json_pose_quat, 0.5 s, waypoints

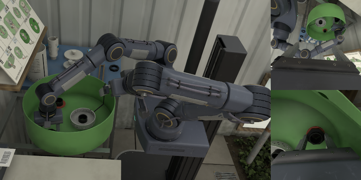R 546 149 801, 0 0 -100, 96 29 0, 55. L 274 272 1182, 26 -63 -73, 93 38 0, 110. Base. Camera 307 965 1749, -9 -77 -63, -99 1 13
{"right": {"position": [0.546, 0.149, 0.801], "rotation": [0.002, -0.595, -0.804, -0.001], "gripper": 0.055}, "left": {"position": [0.274, 0.272, 1.182], "rotation": [0.304, 0.519, 0.772, -0.206], "gripper": 0.110}, "base": [0.000, 0.000, 0.000]}

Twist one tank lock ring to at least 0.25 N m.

{"right": {"position": [0.546, 0.149, 0.802], "rotation": [0.000, -0.758, -0.652, 0.001], "gripper": 0.042}, "left": {"rotation": [0.304, 0.519, 0.772, -0.205]}}
